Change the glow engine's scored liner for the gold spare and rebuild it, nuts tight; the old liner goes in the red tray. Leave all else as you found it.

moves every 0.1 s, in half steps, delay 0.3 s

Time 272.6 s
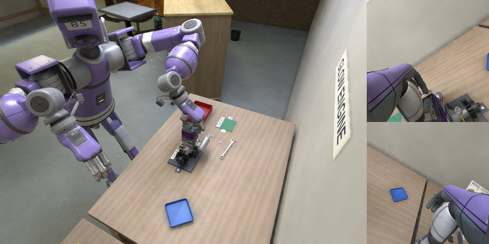C543 R432633348500600500578500438069t515505625i521589625m504589626r488589622e342605349 L505657408499600499402500522004t517467606i518439608m506457574r490460566e506589480

L498504498502406500500e466490428
L498502498502448500500
hold
hold
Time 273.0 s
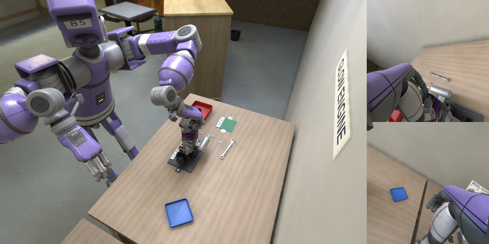C543 R432633348500600500578500438069t515505625i521589625m504589626r488589622e341604349 L505658408500600500417500444004t517467606i518439608m506457574r490460566e499588462

hold
L500502500t500496501i500505500
L502502502500502500500
Lt500496500i500505500
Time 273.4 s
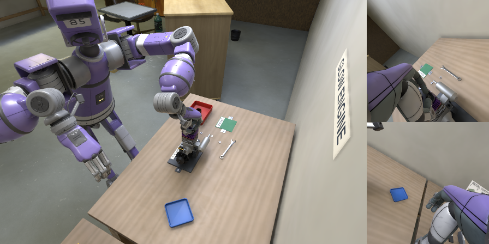C543 R432633348500600500578501438069t515505625i521589625m504589626r488589622e341604349 L505658408500600500425500433004t517467606i518439608m506457574r490460566e498588461

L502500502500506500500t500502500i501506500
L502502502500516500500t500502499i500501499
L502502500500532500500t501497497i501503497m500500499r500500499
L502500500498564500500t501492496i501506496m500500497r500500497e511480539
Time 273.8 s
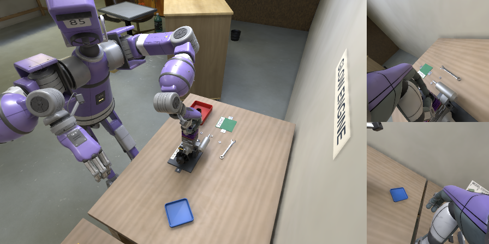C543 R432633348500600500578500438069t515505625i521589625m504589626r488589622e341604349 L505658408500600500425500434000t517465607i518443609m506457574r490460566e498588461

L502500500498594500500t501490496i502508496
L502500500500610500500t501491496m500500497r500500497e523480582
L502500500500614500500t501490495i502509495m500500497r500500497
L502500500500612500500m500500497
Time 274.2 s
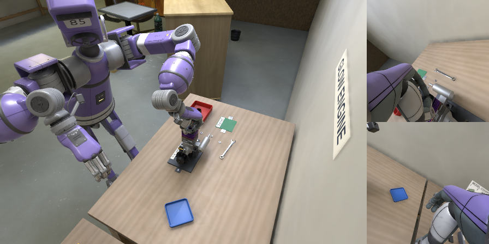C543 R432633348499600501578501438069t515505625i521589625m504589626r488589622e341605349 L505659408500600500407500463000t518466606i519445608m506457572r490460564e501585469

L502500498500612500500m500500497r500500497e520512602
L502500498500610502500t501491496m500500497
L500502498500608502500m500500497r500499497e504508576
L500502498500596500500e499498551
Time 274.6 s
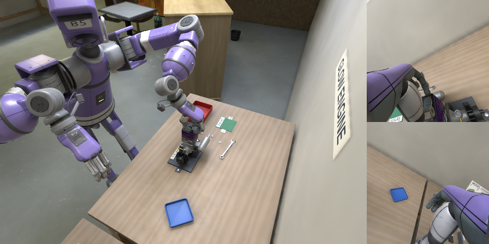C543 R432633348500600500578501438069t515505625i521589625m504589626r488589622e341605349 L506658408500600500415500552000t518465606i522445608m506457568r490460560e506585489

L500502498500578500500m500499497r500499498
L500502500500568502500
L500502498500568502500
L500502498500570500500t502492496i498510494m500499499r500499499e513552508
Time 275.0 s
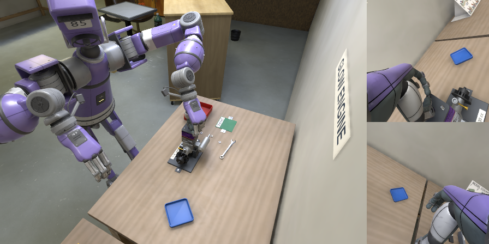C543 R432633348500600500578500438069t515505625i521589625m504589626r488589622e341605349 L506658407501600501462500592000t517464606i522444608m506457565r490459557e506585501

L500502500500570500500
L500502500500576502500
L500502498500586502500
L500502500500594502500e506542441
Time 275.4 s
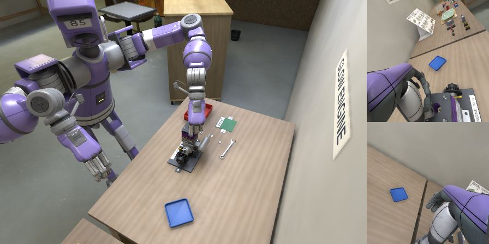C543 R432633348500600500578501438069t515505625i521589625m504589626r488589622e341605349 L506658407501600501517499598000t518464606i518444609m506455563r490458556e508594502

L498502500500604502500
L498502500500610502500
L498502500502616502500e482518385
L498502500502614500500
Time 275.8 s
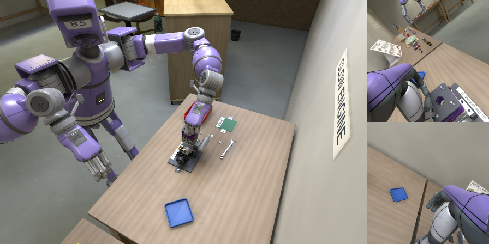C543 R432633348500600500578500438069t515505625i521589625m504589626r488589622e341605349 L506658407501600500575499567000t518464606i518444609m506455563r490457556e510603491

L496502503502616500500e464500384
L496502503502604500500
L498500502502564500500
hold
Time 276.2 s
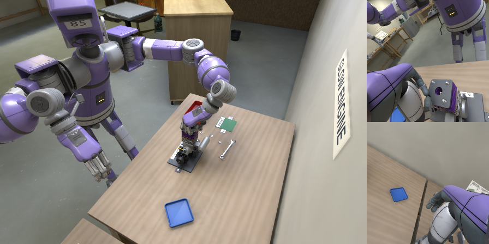C543 R432633348500600500578500438069t515505625i521589625m504589626r488589622e341605349 L505658407500600499599500490000t518464606i518444609m506455563r490457556e505606468

hold
hold
Lt501494497i502507495
L502500500500498500500t500498499i500502499
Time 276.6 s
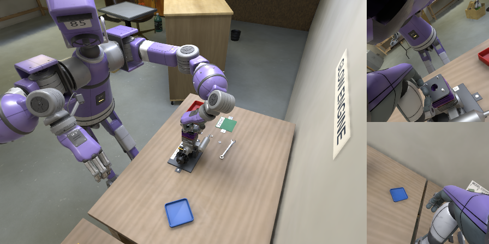C543 R432633348500600500578501438069t515505625i521589625m504589626r488589622e341605349 L505658407500600500593500462000t518465606i518444609m506455563r490457556e502606461

L502500500500488500500t500501500i500499500
L504498499500472500500t500502500i499499500
L504498501500438500500t500503500i500498500e523496553
L504498499500406500500t500503500i500498500
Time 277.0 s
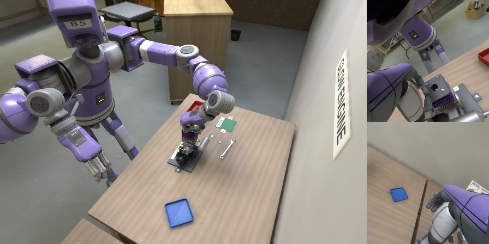C543 R432633348500600500578500438069t515505625i521589625m504589626r488589622e341605349 L505658407500600500593500464000t518464606i519444609m506455563r490457556e502606462

L504496501500388500500i500497500e535492606
L504498501498384500500t500500501
L502498502498384500500t500499500e516482619
L500498502498386502500i499498500m500501502r500501502
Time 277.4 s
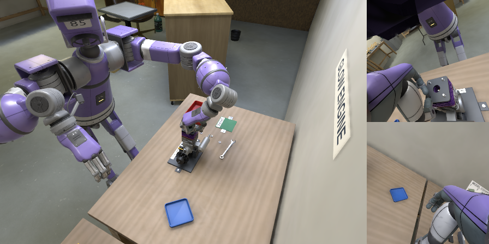C543 R432633348500600500578501438069t515505625i521589625m504589626r488589622e341605349 L505658407501600501599499513005t518467606i518441609m506455563r490457556e508605477

L500498502498398502500i500499499m500501505r500502504e499464579
L500500502498404500500m500500506r500501505e492444560
L500498502498414500500m500500506r500501506
L498498502498422500500m500500506r500501506e484434516
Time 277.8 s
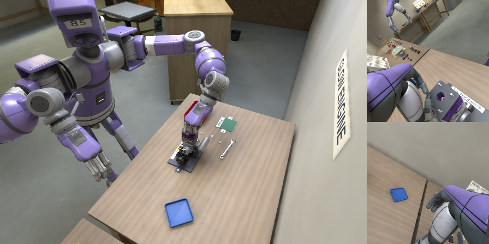C543 R432633348500600500578500438069t515505625i521589625m504589626r488589622e341605349 L506658407500600501558499581005t518467606i518439609m506456564r490458557e510600498

L498502502498428500500m500501505
L498500502500428500500e492470499
L496500503500426502500r500500501e504514501
L500500500500420500500e513540490
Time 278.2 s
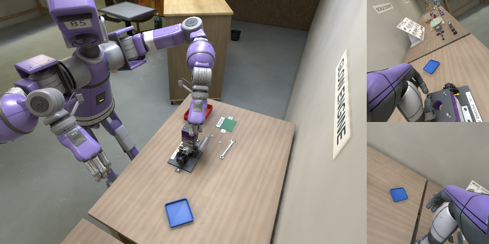C543 R432633348500600500578501438069t515505625i521589625m504589626r488589622e341605349 L506658408500600501501499600005t518467606i518438608m506456572r490460564e506586502

L502500500500414498500
L502496498498400498500
L498502500500390500500
L498500500500386500500e486488395
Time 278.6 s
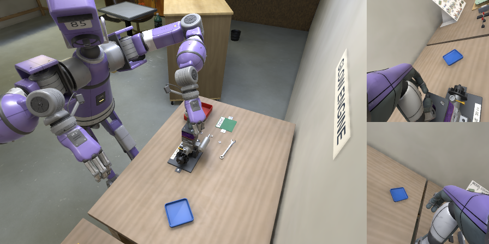C543 R432632348500600500578500438069t515505625i521589625m504589626r488589622e341604349 L506658408500600501449499586004t518467606i518438608m506457574r490460566e508590500

L498500500500384500500e479486390
L498500500502382500500e471486391
L496500499502382500500
L496506501504384499500e465498404
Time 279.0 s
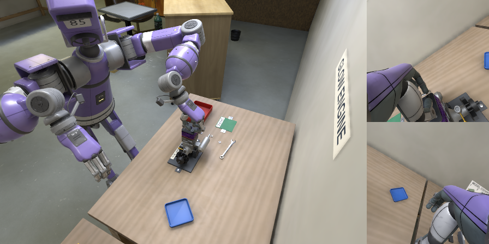C543 R432633348499600500578501438069t515505625i521589625m504589626r488589622e341605349 L505658408499600499403499525004t518467606i518438608m506457574r490460566e506589481

L496506501502402500500e463488424
L498502498500446500500
hold
hold
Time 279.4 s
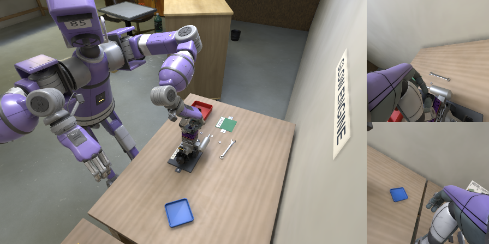C543 R432632348500600500578500438069t515505625i521589625m504589626r488589622e341604349 L505658408500600500416500446004t518467606i518438608m506457574r490460566e499588462

hold
L502498500502502500500t499496500i500504500
Li500505500
L502500500500502500500i501505500
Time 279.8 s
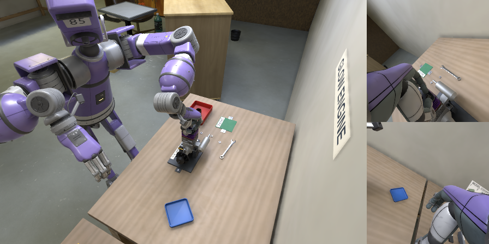C543 R432633348500600500578500438069t515505625i521589625m504589626r488589622e341604349 L505659408500600499425500433004t518467606i518438608m506457574r490460566e498588461

L502502502500504500500t500502500i500505500
L502502502500516500500i501505500
L502502502500532500500t501498498i501502498
L502500500500564500500t501496498i501502498m500500498r500499498e511480539
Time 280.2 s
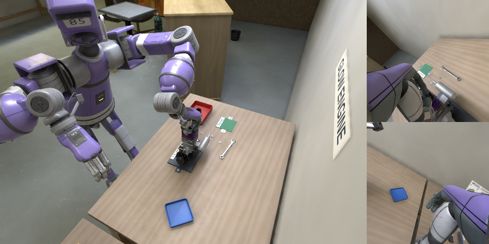C543 R432633348500600500578500438069t515505625i521589625m504589626r488589622e341604349 L505658408500600500424500434000t517465607i519443608m506457574r490460566e498587461

L502500500500594500500t500494498i500503498m500500497r500500497
L502500500500610500500m500500497r500500497e526482585
L504500499498612500500t500494498i500505498m500500497r500500497
L504502499500612500500t501494497i501506497m500500497e524502600
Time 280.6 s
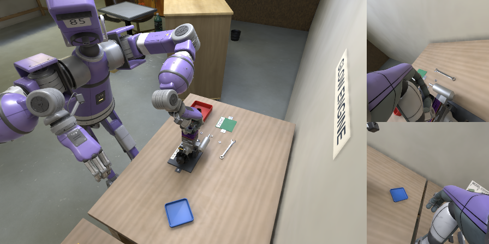C543 R432633348499600501578501438069t515505625i521589625m504589626r488589622e341605349 L505659408500600500407500464000t518466606i519444607m506457573r490459565e501585469

L502502500500614500500t501493497m500500497r500499497
L502502500500610500500e513514595
L502502500500608502500t501492496i502507496m500500497r500499498
L502502500500594502500e499498555
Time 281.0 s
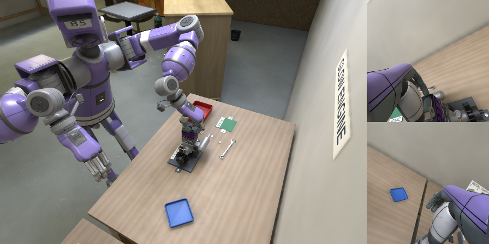C543 R432633348500600500578500438069t515505625i521589625m504589626r488589622e341605349 L506658408501600501410500543000t517465606i519444608m506457569r490459561e506584489

L500502500498580502500t501491495i502509495m500499498r500499498
L500502498498572500500
L500502498498568500500i500510495m500499498r500499498e510540515
L502502500500568500500
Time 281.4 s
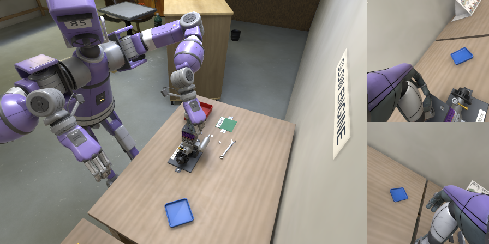C543 R432633348500600500578500438069t515505625i521589625m504589626r488589622e341605349 L506658407500600501462499592000t518464606i520444608m507456566r490458559e506585501

L502502500500568500500
L502502498500574502500
L500502498500586502500
L500502498500598502500e506544439
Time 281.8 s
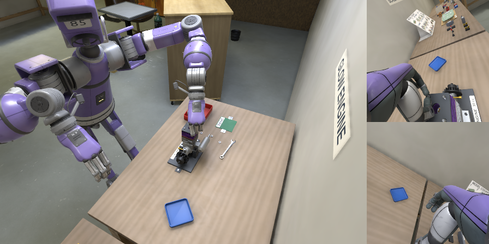C543 R432633348500600500578500438069t515505625i521589625m504589626r488589622e341605349 L506658407501600500511500599000t517464606i518444608m507455564r490457557e508594502

L500502500500608500500
L500502500500612500500
L500502500500612502500e483516389
L498502500502612502500
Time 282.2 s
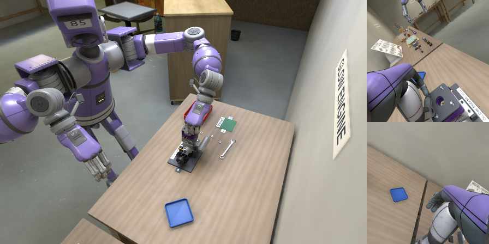C543 R432633348500600500578500438069t515505625i521589625m504589626r488589622e341605349 L505658407500600500569500573000t518464606i518444608m507455563r490457557e510603491

L498502500502614500500
L498502502502602500500e463500404
L498500502502562500500
L500500500502524498500
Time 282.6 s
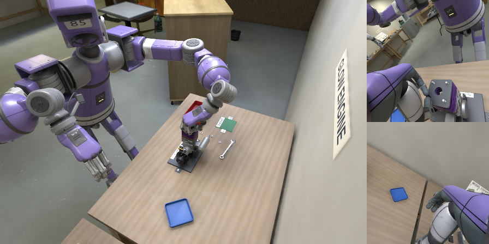C543 R432633348500600500578500438069t515505625i521589625m504589626r488589622e341605349 L505658407499600499600501500000t518464606i518444608m507455563r490457557e505606468

hold
hold
Lt500493497i501507496r500500499
L504500499500498500500t500498499i500502499r500500499
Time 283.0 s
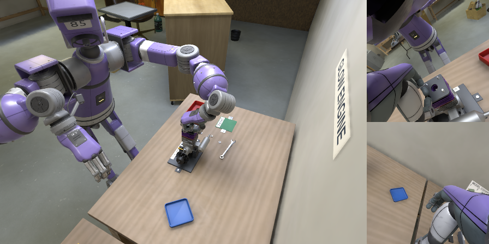C543 R432633348500600500578500438069t515505625i521589625m504589626r488589622e341605349 L505658407500600500593500462000t518465606i519444608m507455563r490457557e502605461

L504500499500488500500t500501500i500499500r500500501
L504500499500472500500t500502500i500499500r500500501
L504498499500438500500t500503500i500498500
L504496499500406500500t500504500i500498500e532496588
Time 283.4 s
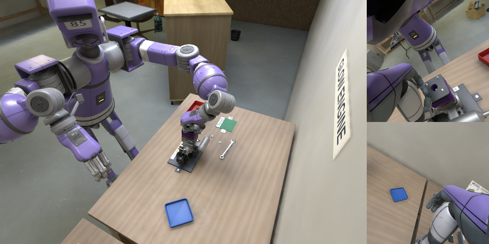C543 R432633348500600500578500438069t515505625i521589625m504589626r488589622e341605349 L505658407500600500594500465000t517464606i518443609m507455563r490457556e502605462

L504498501500388500500t500502500i499498499
L504498501498386502500t500500501i499498499e526486616
L502500502498386502500t500499500m500500501
L500498502498386502500i500498500m500501505r500502504
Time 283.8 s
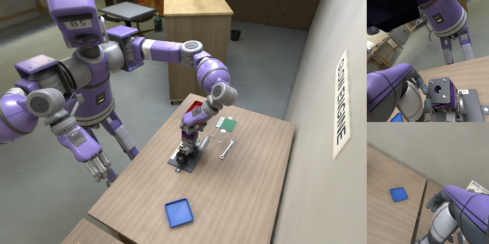C543 R432633348500600500578501438069t515505625i521589625m504589626r488589622e341605349 L506658407501600501594499533005t517468606i518440608m507455563r490457557e508605477

L500498502498396500500i500499500m500502507r500501505e498462587
L500498502498404500500m500501507r500501505e492438560
L498500502498416500500m500500505r500501505
L498500502498424500500m500500502r500501504
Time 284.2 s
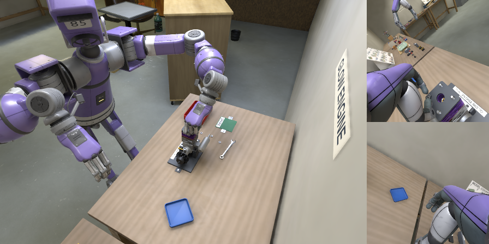C543 R432633348500600500578501438069t515505625i521589625m504589626r488589622e341605349 L506658407501600501550499587005t517467606i518439608m507457568r490459560e509600498

L498498502500430500500m500500502
L498500502500432502500e492468497
L498500502500426502500r500500501e504510497
L500500502500420500500m500499501e511536490
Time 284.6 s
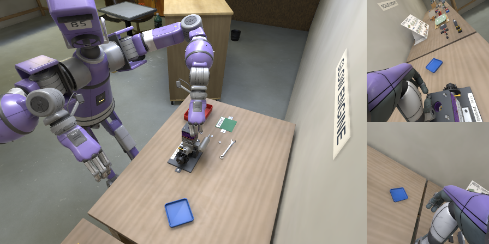C543 R432633348500600500578500438069t515505625i521589625m504589626r488589622e342605349 L506658408501600500496500600004t517467606i518438608m507457573r490460565e506586502

L502500500498414498500
L500500500498400498500
L498496498500390498500
L498500498500386500500
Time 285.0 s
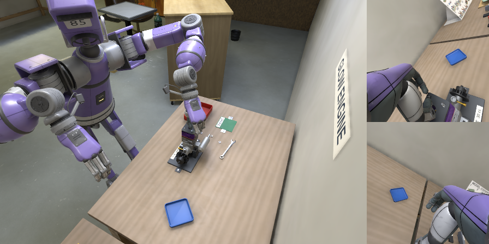C543 R432633348499600500578501438069t515505625i521589625m504589626r488589622e341605349 L506658408500600501444499583005t517467606i518438608m507456574r490460566e508590500

L498500498500384500500e481492390
L498500500502386500500e471484393
L496500501502382500500
L496506501502386500500e467504408
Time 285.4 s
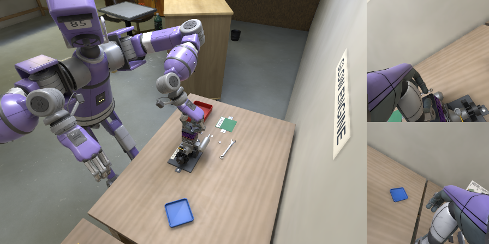C543 R432633348500600500578501438069t515505625i521589625m504589626r488589622e341605349 L506658408500600499401500517005t517467606i518438608m507456574r490460566e506589481

Re500500498 L496508501502398502500e463492422
L498502498502438500500e473488453
hold
hold
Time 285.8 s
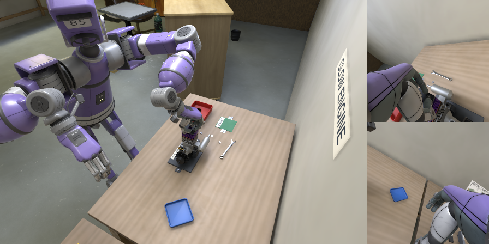C543 R432633348499600500578501438069t515505625i521589625m504589626r488589622e341604349 L505659408500600500423500436005t517467606i518438608m507456574r490460566e499588462

hold
L502502502t500497501i500504500
L504502501500502502500t500496501i500505500
L502502502500504502500t500496500i501505500
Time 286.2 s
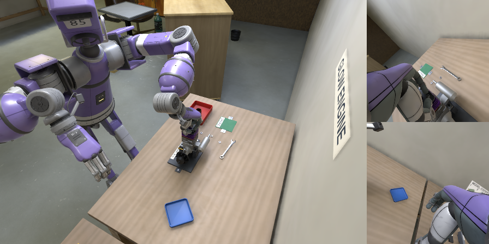C543 R432633348500600500578500438069t515505625i521589625m504589626r488589622e341604349 L505658408500600500425500433005t517467606i518438608m507456574r490460566e498587460

L502502502500506500500t500502500i501505500
L502502502500514500500i500505500
L502502502500530500500t500499499i500501499
L502500500500564500500t501495497i501502497m500500498r500500498e511480539
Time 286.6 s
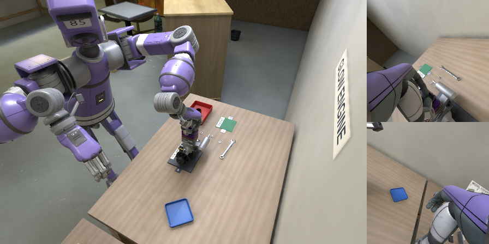C543 R432633348500600500578500438069t515505625i521589625m504589626r488589622e341604349 L505659408500600500424500435000t517465607i519444608m507456574r490460566e498587461

L502500500500596500500m500500497r500500497
L502500500500612500500t501494497i501504498m500500497r500500497e523478582
L504500499498612500500t500494498i500506498m500500497r500500497
L504500499498614500500m500500497r500500497
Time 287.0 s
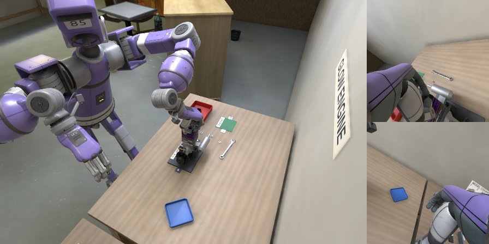C543 R432633348500600500578501438069t515505625i521589625m504589626r488589622e341605349 L505659408500600501404500473000t518466606i519444607m507456572r490459564e501584469

L502500500500614500500t501493497i501507497m500500497r500500497e520510604
L502502500500610500500t501492496m500500497r500499497
L502502500500606502500t501491496i502508496m500500497e507512580
L500502500498596502500i502509495m500500497r500499498e499500555
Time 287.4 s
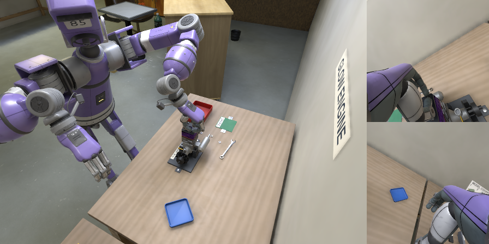C543 R432633348500600500578501438069t515505625i521589625m504589626r488589622e341605349 L506659408500600501415500553000t518465606i519445608m507456569r490459561e506584489

L500502500498580500500
L500502500498570500500t500491496i501510494m500499498r500499498
L500502500500568500500e510538515
L500502500500568500500
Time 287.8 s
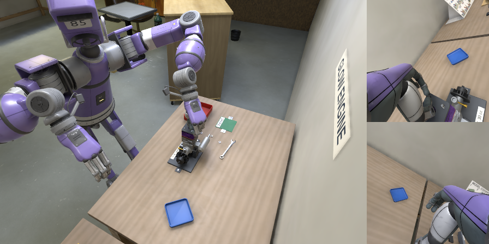C543 R432633348500600500578501438069t515505625i521589625m504589626r488589622e341605349 L506659407500600501468500595000t518464606i520444608m507456565r490458558e506585501

L502502500500570502500
L502502500500578502500
L500502500500588502500
L500502500500596502500e506546443
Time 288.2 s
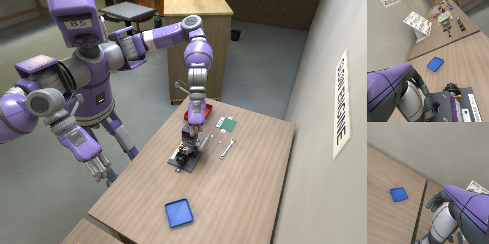C543 R432633348500600500578500438069t515505625i521589625m504589626r488589622e341605349 L506659407501600501516499599000t518464606i519444608m507455564r490457557e508593502

L500502500500606502500
L498502500500612502500e493526400
L498502500500614502500
L498502500500616500500e474512382
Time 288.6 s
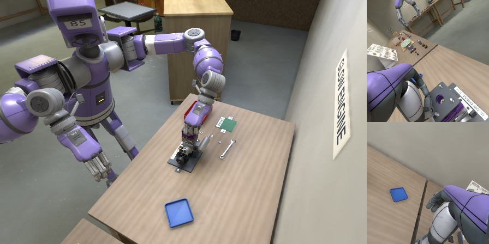C543 R432633348500600500578500438069t515505625i521589625m504589626r488589622e341605349 L506659407501600500575499566000t518464606i518443609m507455564r490457557e510603491

L498502502500614500500
L498502502500602500500e465498404
L498500502502562502500
L500500502502524500500
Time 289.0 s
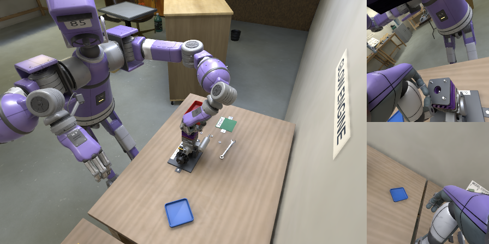C543 R432633348500600500578501438069t515505625i521589625m504589626r488589622e341605349 L505659407500600499598500480000t517464606i518444609m507455564r490457557e505606468

hold
hold
Lt501494497i502508495m500500499
L502500500500496500500t500498499i500502499
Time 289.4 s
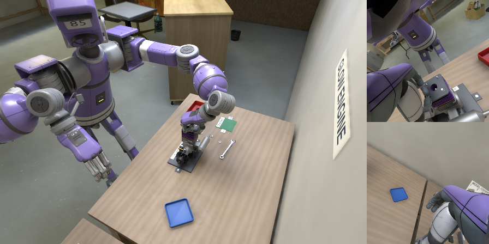C543 R432633348500600500578500438069t515505625i521589625m504589626r488589622e341605349 L505659407500600500592500462000t517464606i519444609m507455564r490457557e502605461

L502500500500488500500t500501500i500499500m500500501
L504498499500472500500t500502500i499498500m500500501
L504498499500438500500t500503500i500498500
L504498499500404500500t500503500i500498500e534496588
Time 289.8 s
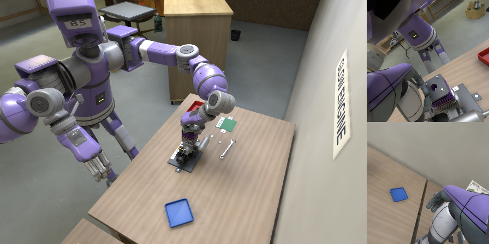C543 R432633348500600500578500438069t515505625i521589625m504589626r488589622e341605349 L505659407500600500594500465000t517464606i519443609m507455563r490457557e502605462

L504498501500388500500i500498500
L504496501498384500500i499498500e526486620
L502498502498384500500
L500498502498384502500e506472606
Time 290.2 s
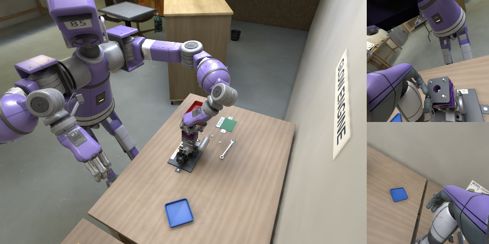C543 R432633348500600500578501438069t515505625i521589625m504589626r488589622e341605349 L506658407501600501597499523005t517467606i518440609m507455564r490457557e508605477

L500500502498394502500i500499499m500501504r500501504
L500498500498406500500i500500499m500501507r500502506e492444558
L500500500498414500500m500501507r500502507
L498498502498422500500m499500505r500501505
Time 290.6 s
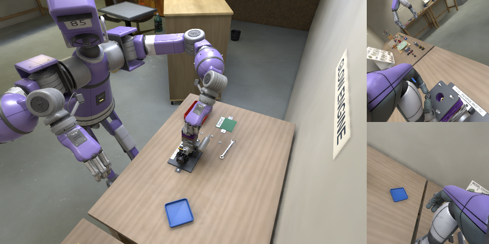C543 R432633348500600500578500438069t515505625i521589625m504589626r488589622e341604349 L506658407501600501551499586006t517468606i518439608m507455565r490458557e509600498

L498498502498430500500r500500503
L498500502500432500500m500500502r500500502e490462499
L498500502500428502500m500500502e502504498
L500500500500422500500e511534490
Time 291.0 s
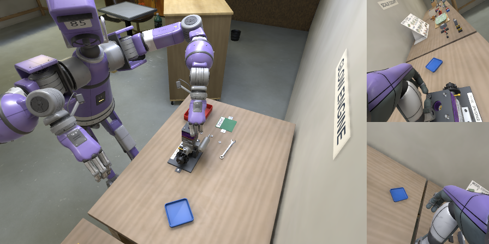C543 R432633348500600500578501438069t515505625i521589625m504589626r488589622e341605349 L506658408501600500495500600005t517468606i518439608m506456572r490460565e507587502

L502500500500414498500
L500500500500400498500
L498498498500390500500
L498498498500386500500e489488401
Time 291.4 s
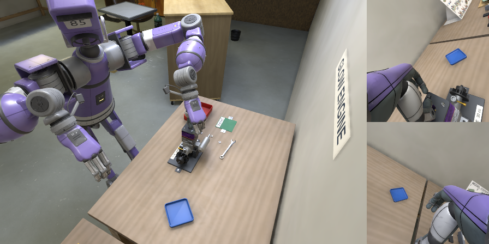C543 R432633348500600500578501438069t515505625i521589625m504589626r488589622e341604349 L506658408500600501443499582005t517468606i518439608m506457574r490460566e508590500

L498500500500386498500
L498500500502386498500e474490397
L496502501502384500500e468498397
L496504499502386500500e466502410
